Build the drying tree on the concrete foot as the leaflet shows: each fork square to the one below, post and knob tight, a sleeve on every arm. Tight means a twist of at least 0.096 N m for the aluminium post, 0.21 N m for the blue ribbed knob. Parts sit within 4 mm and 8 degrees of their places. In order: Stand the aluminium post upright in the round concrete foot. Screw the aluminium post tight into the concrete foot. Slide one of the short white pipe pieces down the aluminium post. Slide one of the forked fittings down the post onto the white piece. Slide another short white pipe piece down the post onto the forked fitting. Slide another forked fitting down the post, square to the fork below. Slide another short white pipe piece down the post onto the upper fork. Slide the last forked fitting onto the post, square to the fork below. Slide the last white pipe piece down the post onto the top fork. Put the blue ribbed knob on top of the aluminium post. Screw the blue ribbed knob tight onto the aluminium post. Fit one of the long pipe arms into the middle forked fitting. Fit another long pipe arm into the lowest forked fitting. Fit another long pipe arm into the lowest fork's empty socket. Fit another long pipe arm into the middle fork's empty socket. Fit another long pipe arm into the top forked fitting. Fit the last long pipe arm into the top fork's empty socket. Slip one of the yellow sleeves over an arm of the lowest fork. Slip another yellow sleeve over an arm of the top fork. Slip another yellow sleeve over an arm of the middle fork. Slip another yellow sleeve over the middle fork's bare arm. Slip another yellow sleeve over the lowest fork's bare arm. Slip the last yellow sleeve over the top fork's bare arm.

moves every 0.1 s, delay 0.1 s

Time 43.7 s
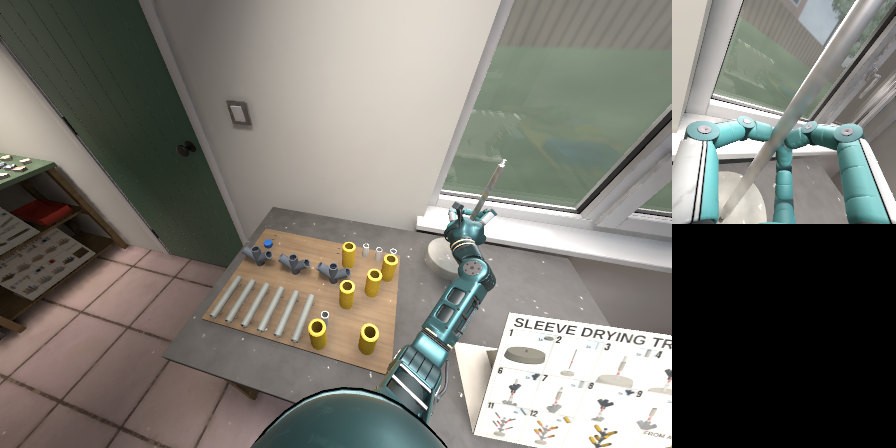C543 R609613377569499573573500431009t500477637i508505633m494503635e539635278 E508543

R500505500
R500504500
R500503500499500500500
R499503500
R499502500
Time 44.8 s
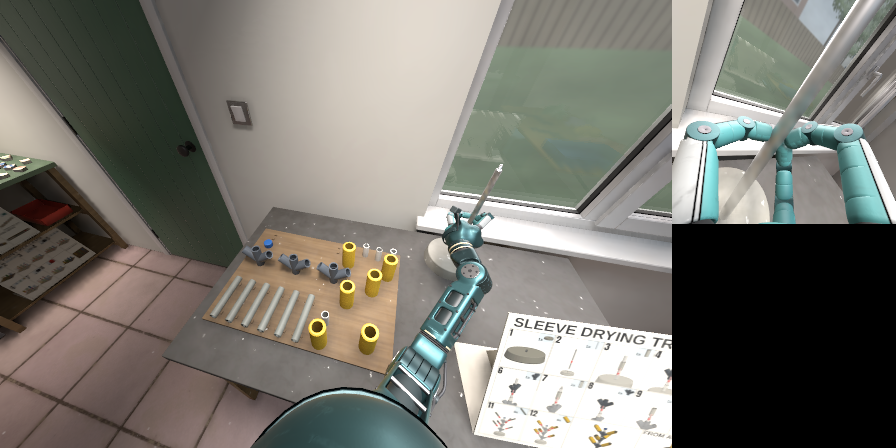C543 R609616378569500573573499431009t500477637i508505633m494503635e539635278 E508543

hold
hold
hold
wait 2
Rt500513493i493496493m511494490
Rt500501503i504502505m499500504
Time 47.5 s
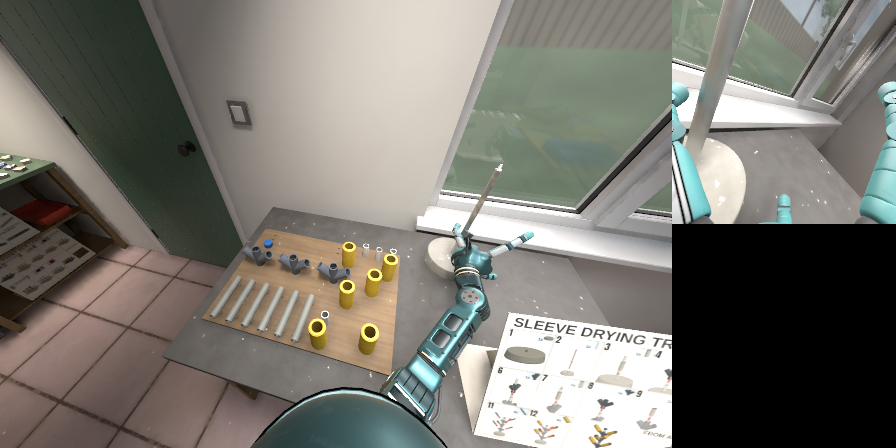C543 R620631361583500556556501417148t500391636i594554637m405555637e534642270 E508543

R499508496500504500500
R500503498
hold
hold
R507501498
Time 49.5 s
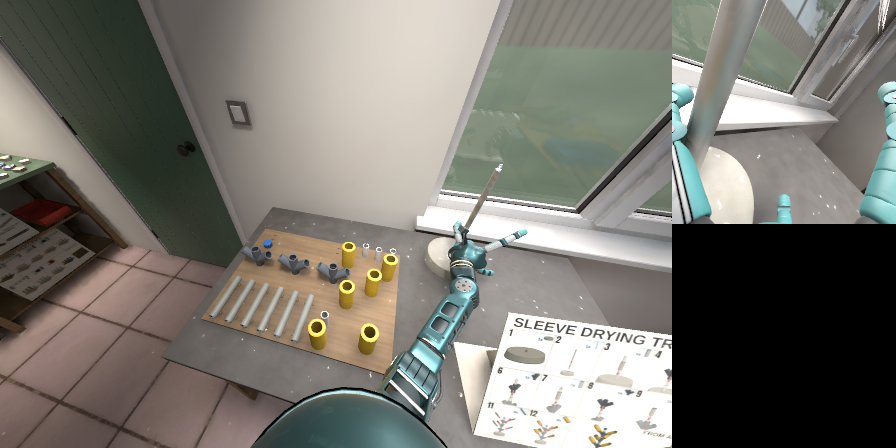C543 R622634365585500553553500415148t500394637i594554637m405555637e536639273 E508543

R498500477
R509501492
R514500505
R514500513
R511500519t500505503
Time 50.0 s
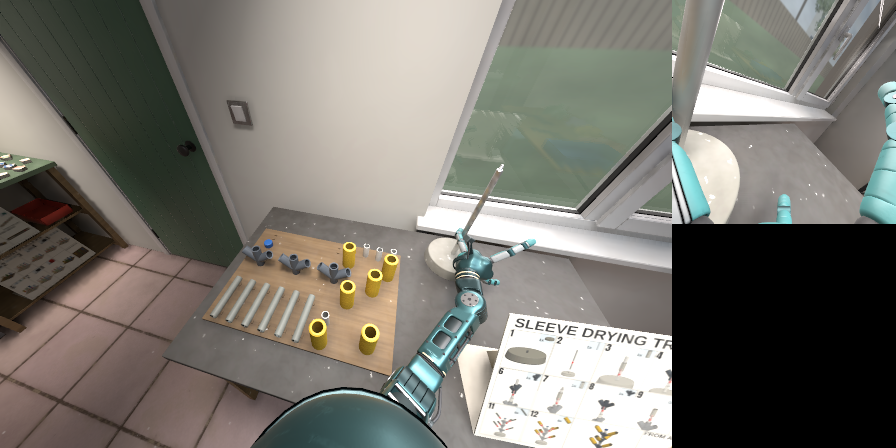C543 R625634362584500554554499416148t500388633i594554637m405555637e537639272 E508543

R509499520t500505504
R508499522t500505504
R507500523
R507500523t500505504
R507500521
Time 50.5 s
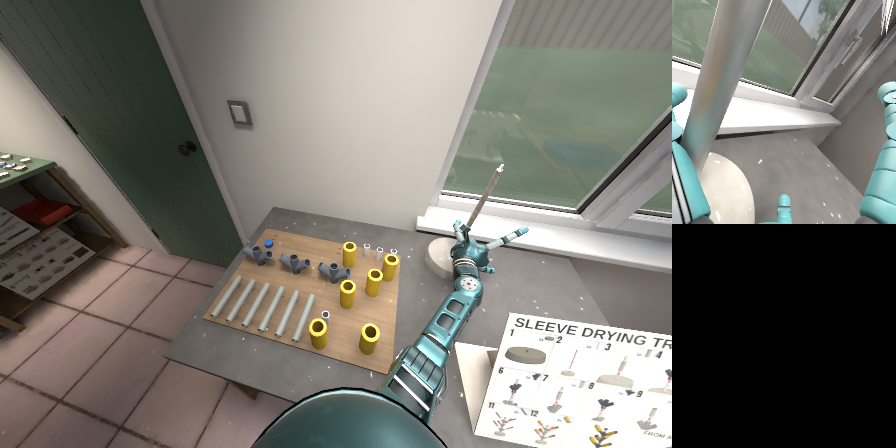C543 R626634374584500554554499416148t500392635i594554637m405555637e542633280 E508543

R501500512
R496500499
R494500482
R493500468t500499500
R490499463t500498499
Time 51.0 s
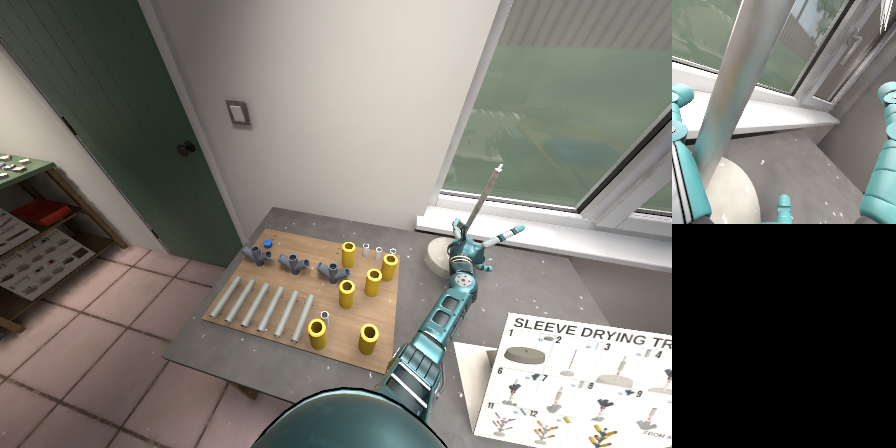C543 R623634369585500553553499415148t500394637i594554637m405555637e537637276 E508543

R489499466t500498498
R498500478t500498498
R509500492
R514500504
R514500513
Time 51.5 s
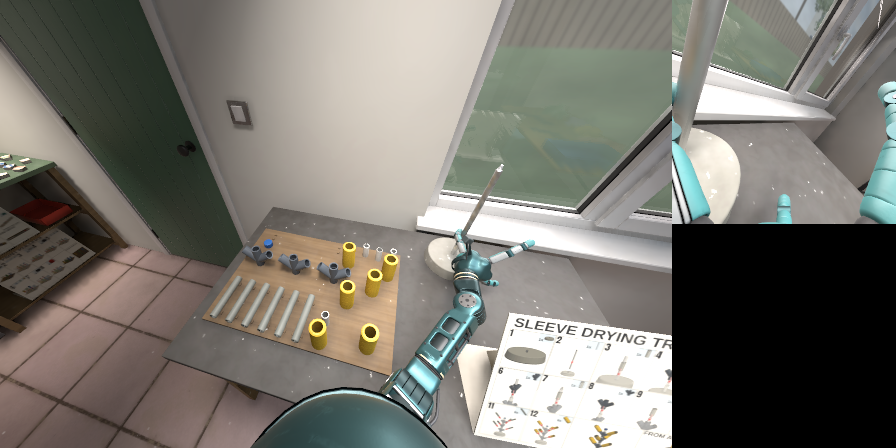C543 R623634360584500554553499416148t500388633i594554637m405555637e536641270 E508543

R512500519t500504503
R509499521t500505504
R508500522t500505504
R507500523t500506504
R507500523
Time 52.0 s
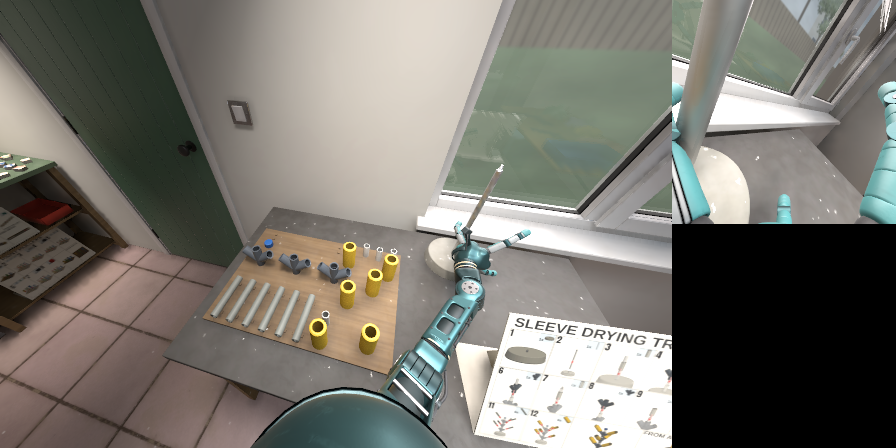C543 R626634371584500555555499416148t500391634i594554637m405555637e541634278 E508543

R507500521t500505504
R501500512
R496500502t500502502
R496500499
Rt500499500
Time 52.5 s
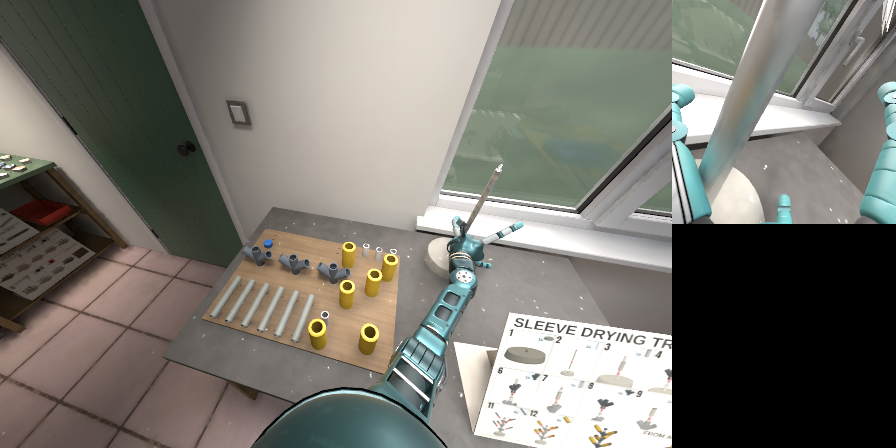C543 R624634376585500553553500415148t500395638i594554637m405555637e540632282 E508543

Rt500497498
hold
Rt500498498
hold
hold
R499499500
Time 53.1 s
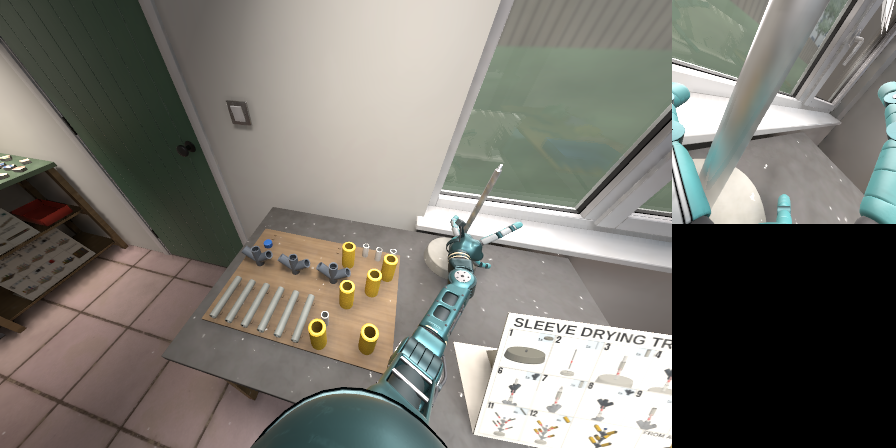C543 R624634376585500553553500415148t500392636i594554637m405555637e540632282 E508543

hold
hold
hold
R498500484
R495500468501500501500
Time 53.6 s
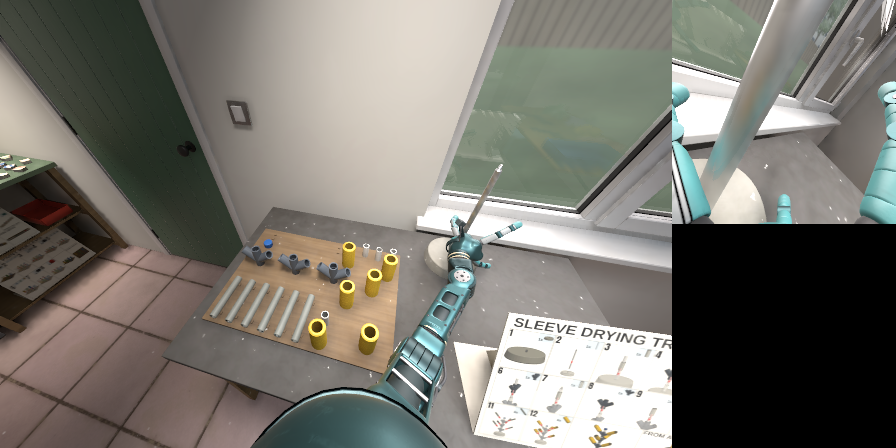C543 R624634373585500553553499415148t500392635i594554637m405555637e539634279 E508543

R490500462
R489499465
R498500477
R509500491
R514500505
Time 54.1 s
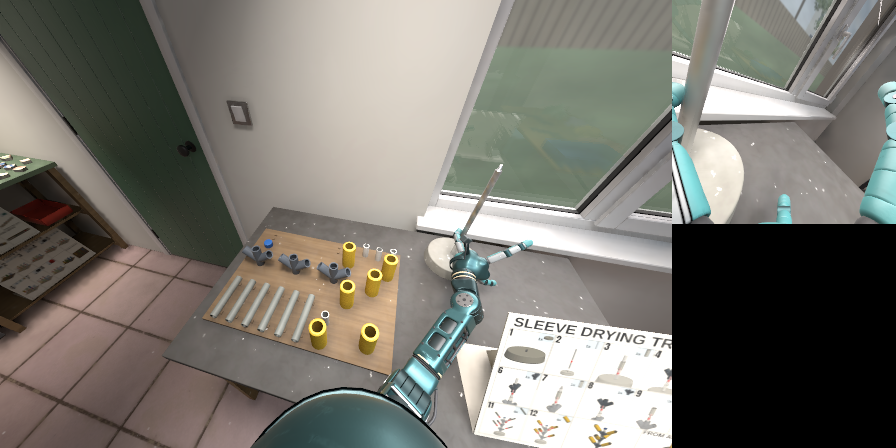C543 R622634359585500553553501415148t500390634i594554637m405555637e534642269 E508543

R514500514
R511500519
R508499521t500504503
R507499522
R506500523t500504504
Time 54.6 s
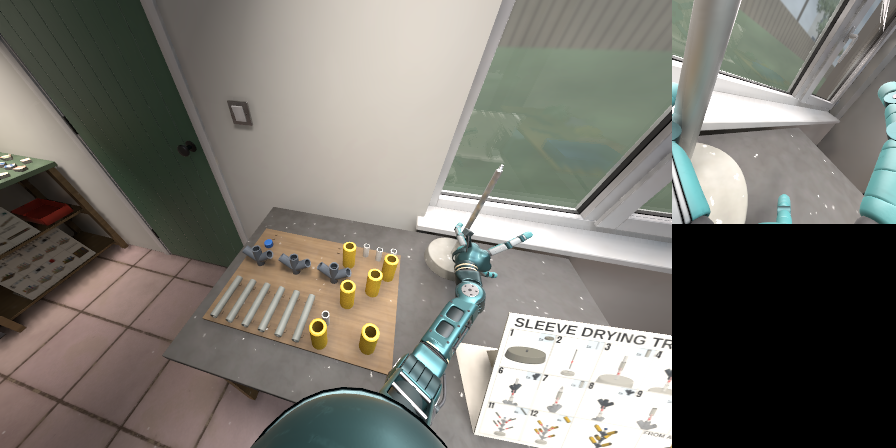C543 R626633369584500554554501416148t500390634i594554637m405555637e540636277 E508543

R506501523
R506500520t500504503
R501500511
R495500499t500502501
R493500483
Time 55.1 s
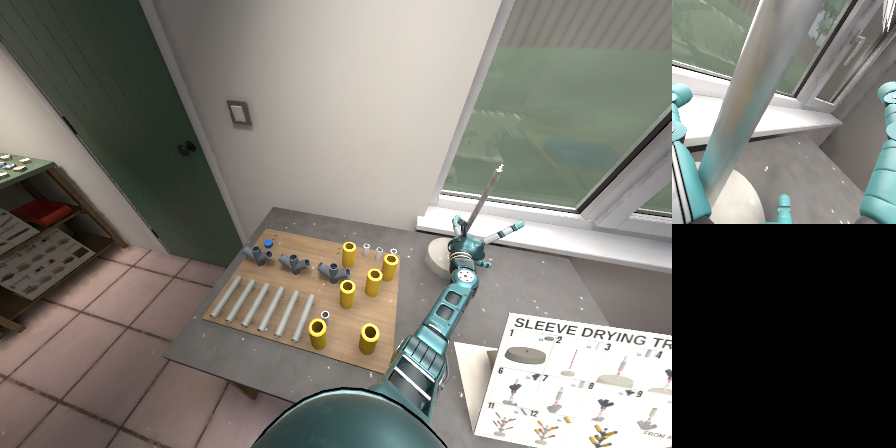C543 R625634376585500553553501415148t500394637i594554637m405555637e540632281 E508543

R493500469t500499499
R490499463t500498499
R489499465t500498499
R498500477t500498499
R509500491
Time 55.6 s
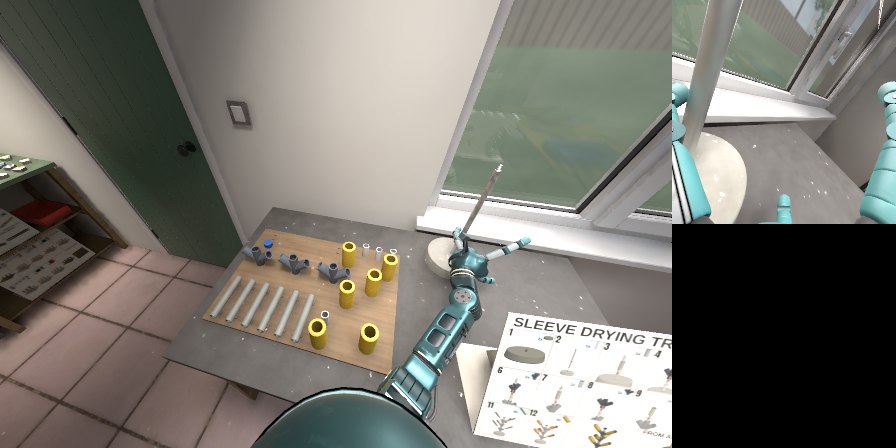C543 R621634360585500553553501415148t500391635i594554637m405555637e534642269 E508543

R514500505
R514500514t500503502
R510500519
R508500521t500505504
R507500522t500506504
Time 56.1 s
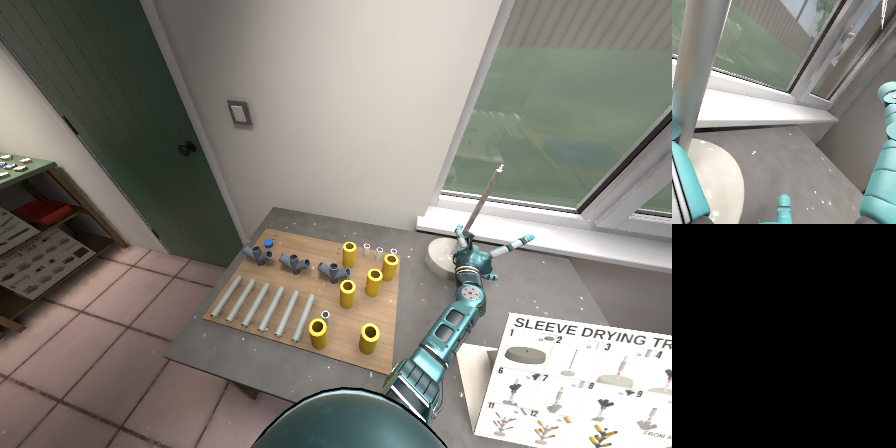C543 R625634367584500554554501416148t500389633i594554637m405555637e539637275 E508543

R506500523
R506500523t500505504
R506500521
R500500512
R495500499
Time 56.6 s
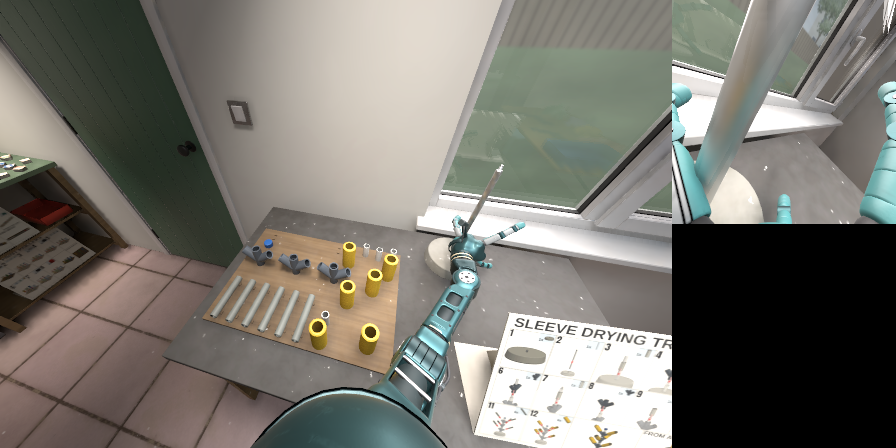C543 R626634377585500553553501415148t500394637i594554637m405555637e542631282 E508543

R493500482
R493500468t500498499
R490499463t500497498
R488499466
R498500478
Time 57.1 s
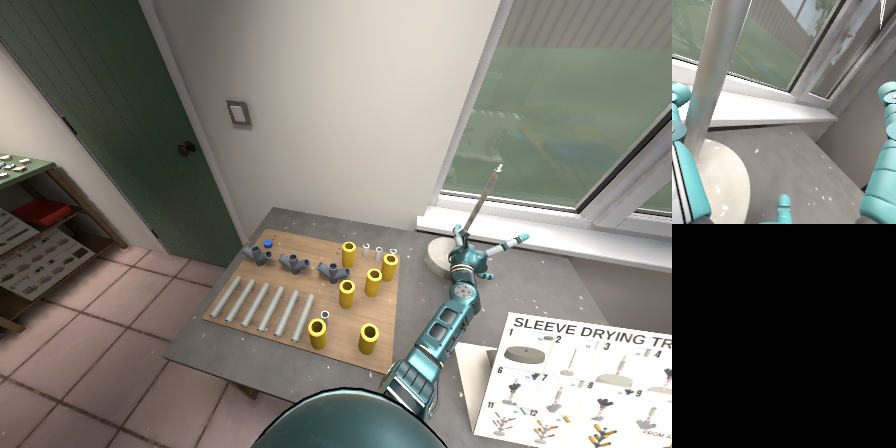C543 R620634361585500553553501415148t500392636i594554637m405555637e534641271 E508543

R509500491
R514500505
R514500514
R511500519t500504503
R508500521t500505503
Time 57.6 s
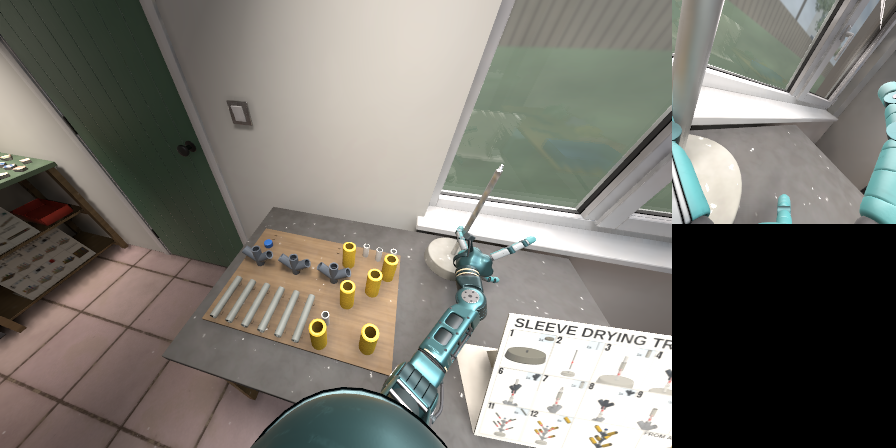C543 R625634364584500554554501416148t500388633i594554637m405555637e538638273 E508543

R507500523t500505504
R506500523t500505504
R506500522
R506500520t500504503
R500500512
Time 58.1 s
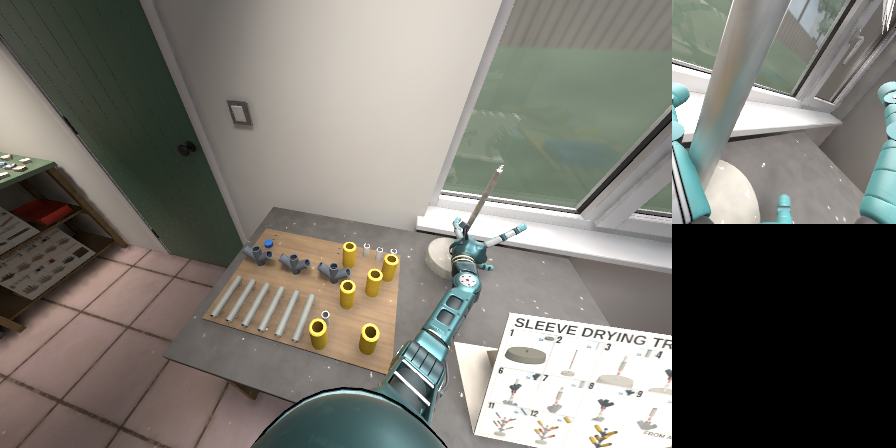C543 R626634376584500554554501416148t500393636i594554637m405555637e542631282 E508543

R495500502t500502501
R495500499
Rt500498499
Rt500497498
hold
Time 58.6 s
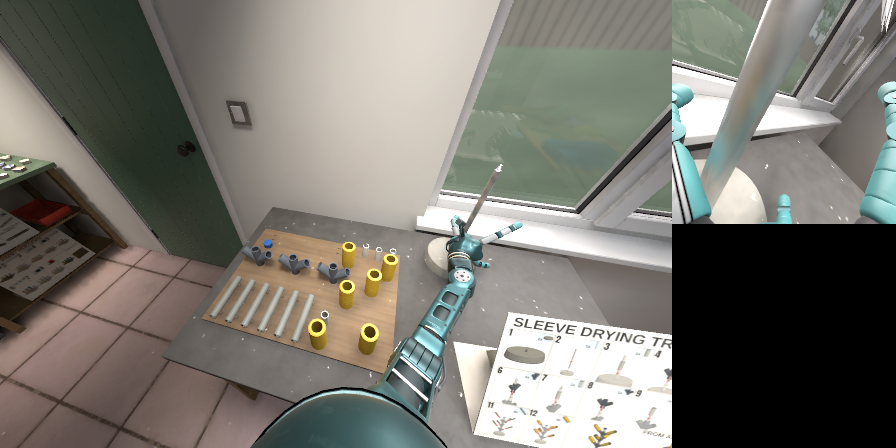C543 R624634376585500553553501415148t500393636i594554637m405555637e540632282 E508543

R500500498
R498500484499500500500
R494499469
R489499463
R489499465
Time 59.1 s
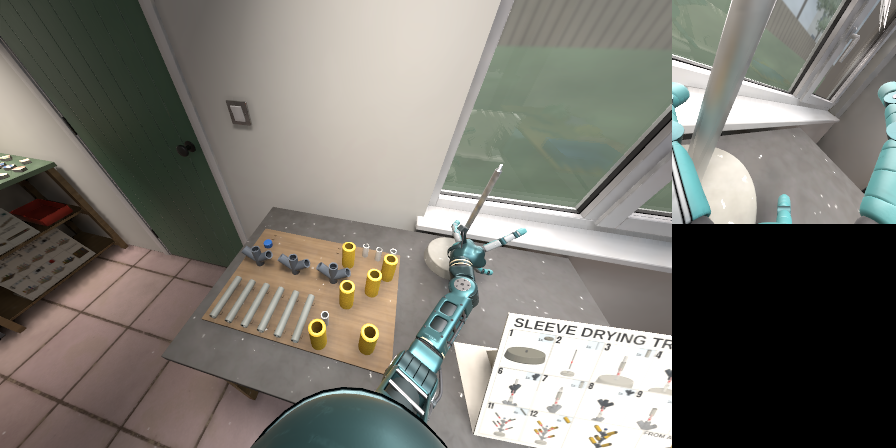C543 R621633365585501553553500415148t500392635i594554637m405555637e535639273 E508543

R499500477
R510500491
R514500505500501499500
R514500514
R510500519
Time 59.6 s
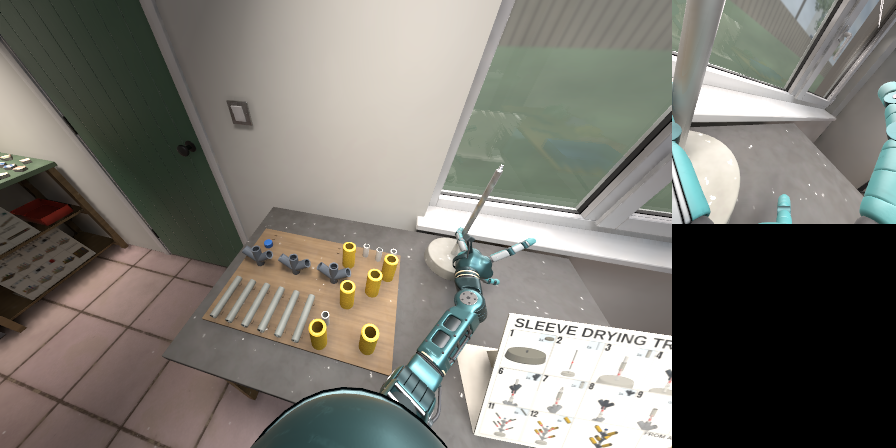C543 R624634362585500553553499415148t500389633i594554637m405555637e537639272 E508543

R508499519t500503503
R507500513t500504503
hold
Rt500505504
hold
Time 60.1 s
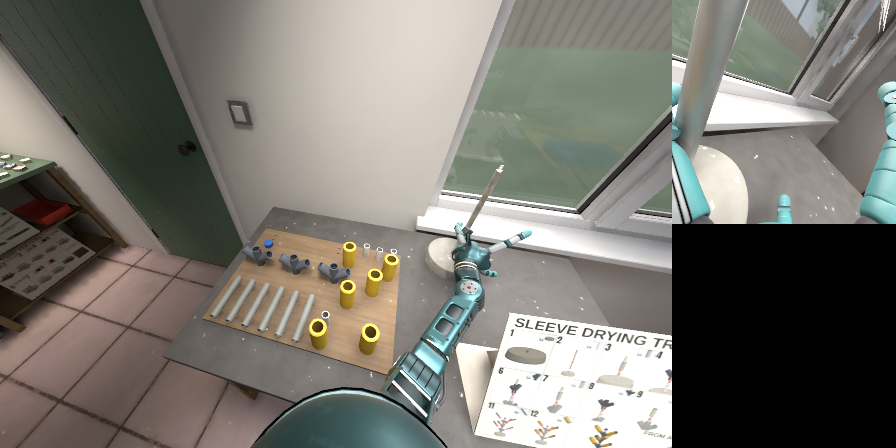C543 R625633368584500554554500416148t500390634i594554637m405555637e539636276 E508543

R505500502
R505500509t500504504
R506501517t500504504
R507501522t500504503
R507501521
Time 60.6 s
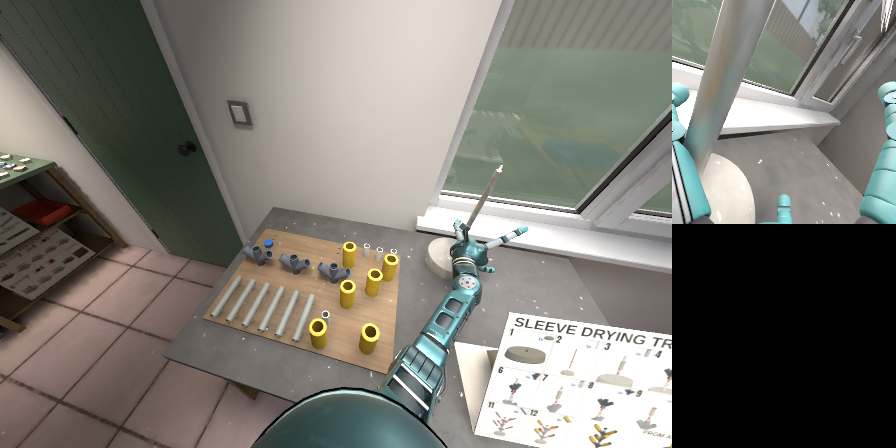C543 R626633374584500554554499416148t500393636i594554637m405555637e541633280 E508543

R501500512
R494500499
R492500482t500501500
R492500468t500498499
R490499463t500497498
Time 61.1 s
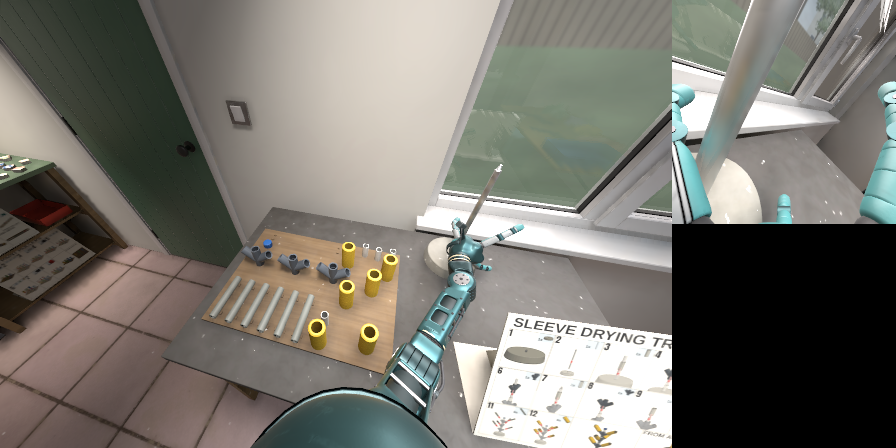C543 R623634369585500552552499415148t500395637i594554637m405555637e537637276 E508543

R489499466t500497498
R498500478
R510500491
R514499505
R514500514
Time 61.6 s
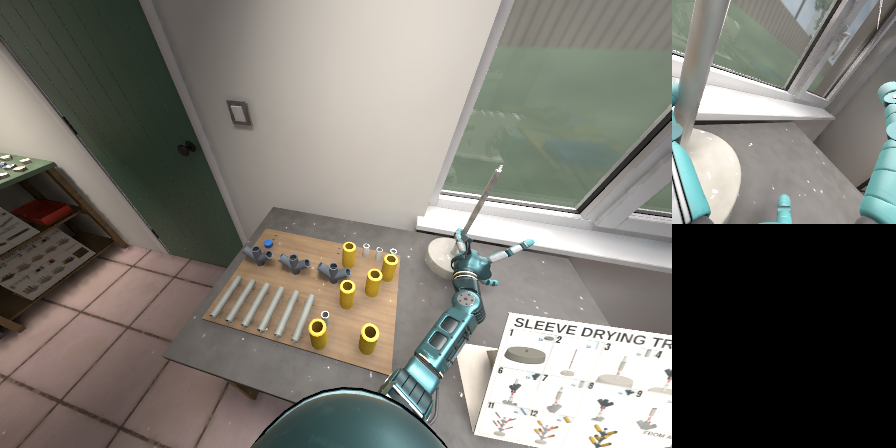C543 R623633360585500553553499415148t500389633i594554637m405555637e536641270 E508543

R511500519t500504503
R508500520
R507500522t500505504
R506500523
R506500523
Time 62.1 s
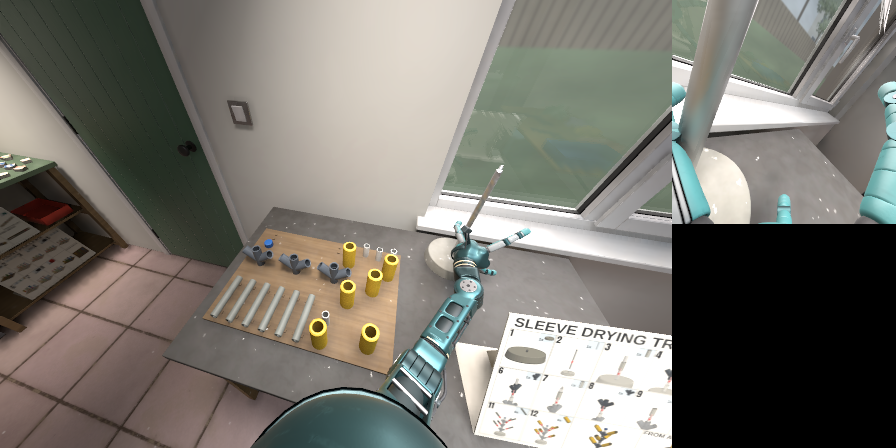C543 R626633372584500554554499416148t500391635i594554637m405555637e540634279 E508543

R505501521t500504503
R500500511
R494500502
R494500499
Rt500498499
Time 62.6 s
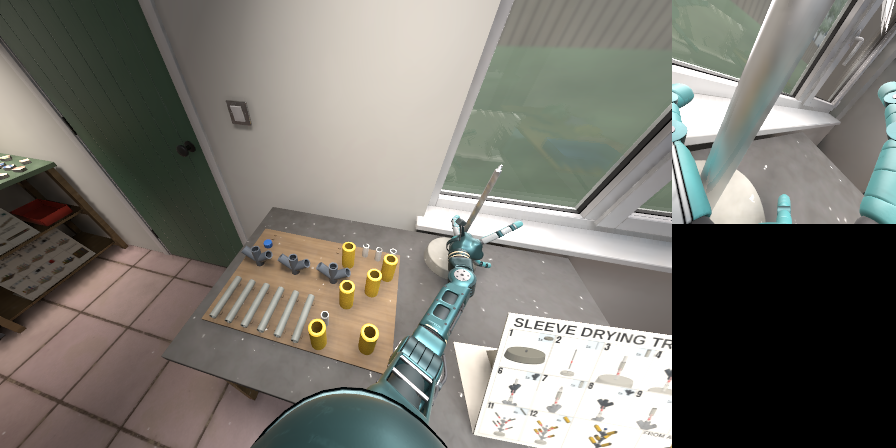C543 R624634376585500552552499415148t500395637i594554637m405555637e540632282 E508543

Rt500497498
hold
R499500498
R498500484
R496500469
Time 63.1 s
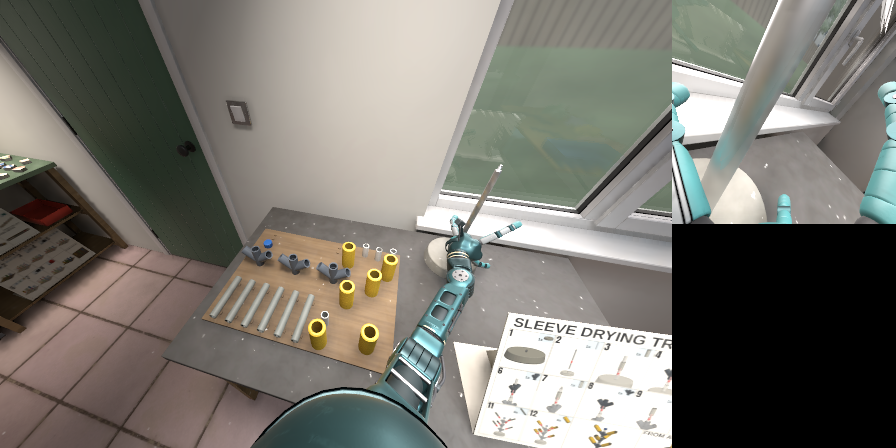C543 R623633373585500552552499415148t500392636i594554637m405555637e539634279 E508543

R491499462
R489499465
R498500477
R510500491
R515500506
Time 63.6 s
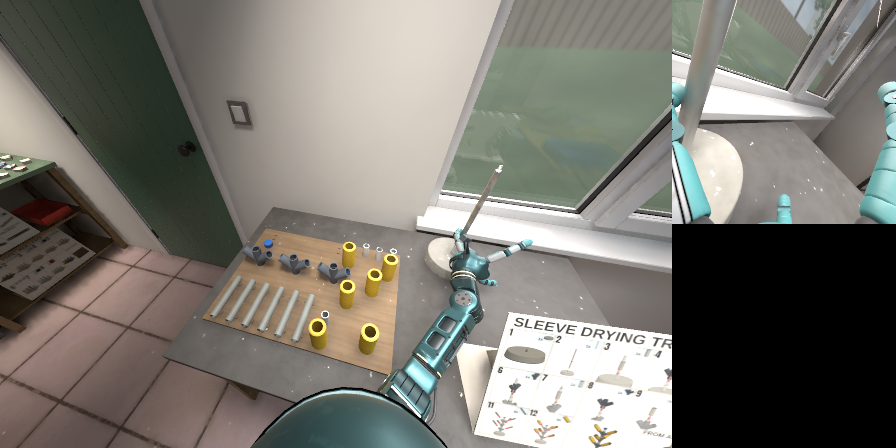C543 R622633359585500553553499415148t500390634i594554637m405555637e534642270 E508543

R515500514
R510500518t500504503
R508499520
R507500522t500505504
R506501523t500505504
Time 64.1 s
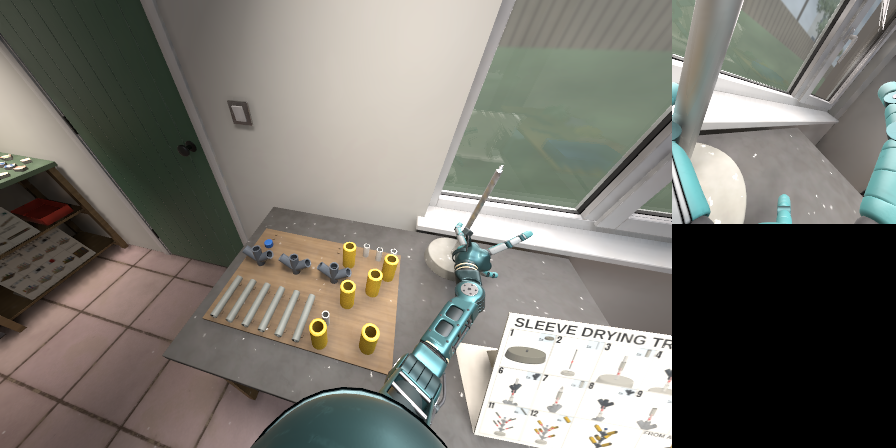C543 R626633369584500554554499416148t500390634i594554637m405555637e540636277 E508543

R507500523t500505504
R506500521
R500500511
R494500499t500502501
R492500483
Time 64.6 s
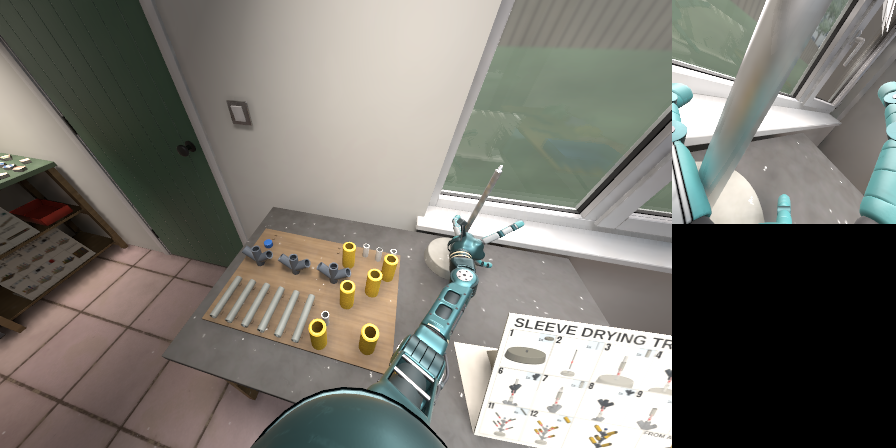C543 R625633376585500553553499415148t500394637i594554637m405555637e540632282 E508543

R492500469t500499499
R490499463t500497498
R489499465
R499500477
R510500491
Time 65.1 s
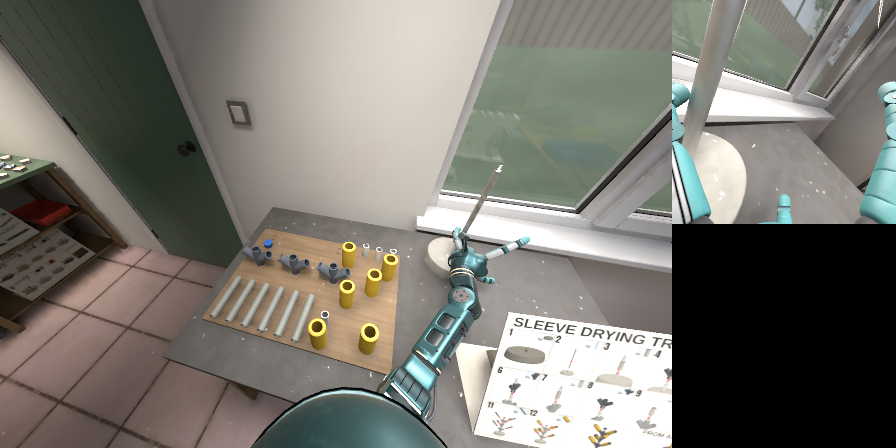C543 R621633360585501552552499415148t500392635i594554637m405555637e533642270 E508543

R514500505
R515500514
R511500519t500504503
R508500520
R507500522t500505504
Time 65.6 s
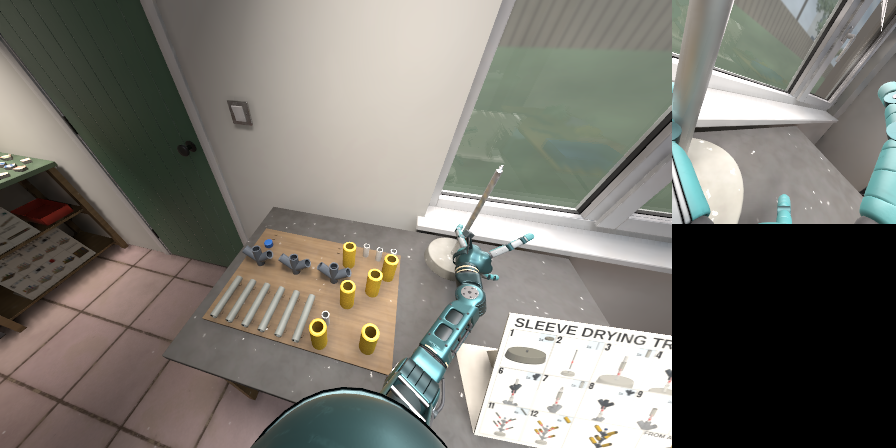C543 R625633367584500554554499416148t500389633i594554637m405555637e539637275 E508543

R507500523
R507500523t500505504
R506500521
R500500512
R494500499
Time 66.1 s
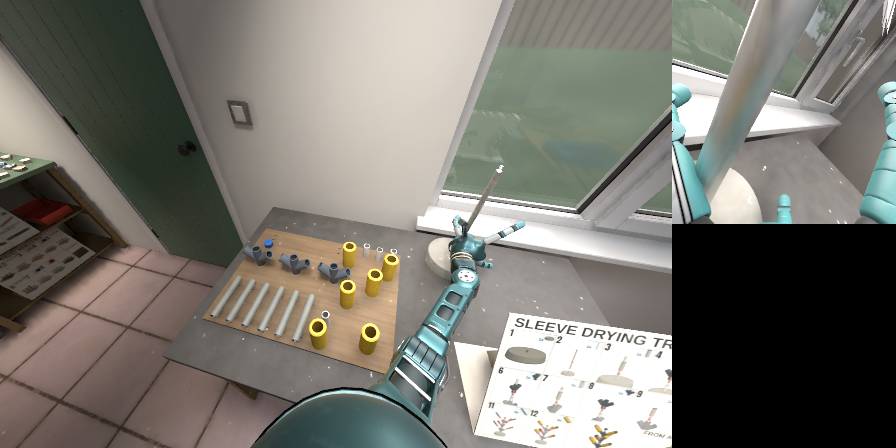C543 R626633376585500553553499415148t500394637i594554637m405555637e541631282 E508543

R492500483
R492500469t500498499
R490500463t500497498
R489500465
R499500477
